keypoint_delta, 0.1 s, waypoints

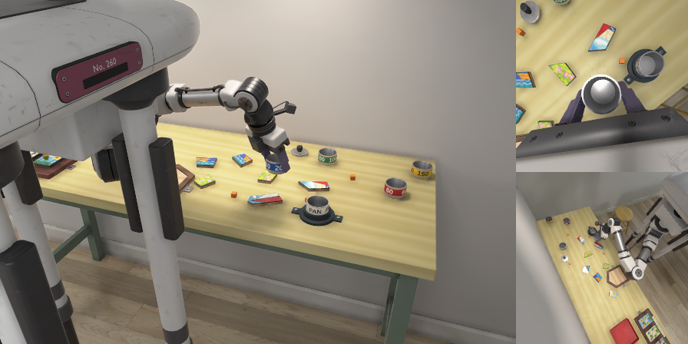R 45 541 1009, 29 93 22, 64 -1 -77, 58. Base. Camera 663, -1 49 87, 100 1 0

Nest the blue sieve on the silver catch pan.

R525505454509500492495500506 B500500500
